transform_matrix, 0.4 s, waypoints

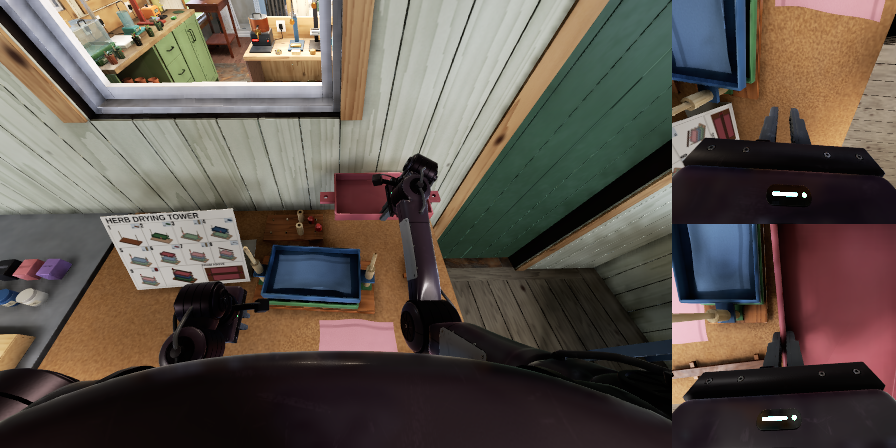R 572 -150 266, 6 26 -96, 100 2 7, 7. L 255 241 231, 6 0 -100, -100 0 -6, 16. Base. Head 0 54. Camera 126 8 844, 58 0 -81, 0 -100 0
right matrix: -0.036 0.997 0.063 0.572 0.966 0.018 0.259 -0.150 0.257 0.070 -0.964 0.266; gripper: 0.007
left matrix: 0.003 -0.998 0.058 0.255 -1.000 -0.003 0.000 0.241 0.000 -0.058 -0.998 0.231; gripper: 0.016
base: 0.000 0.000 0.000
head: -0.001 0.951

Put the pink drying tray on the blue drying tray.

right matrix: -0.033 0.996 0.085 0.539 0.964 0.010 0.265 -0.126 0.263 0.091 -0.960 0.306; gripper: 0.000
left matrix: 0.003 -0.998 0.059 0.255 -1.000 -0.003 0.000 0.241 0.000 -0.059 -0.998 0.232
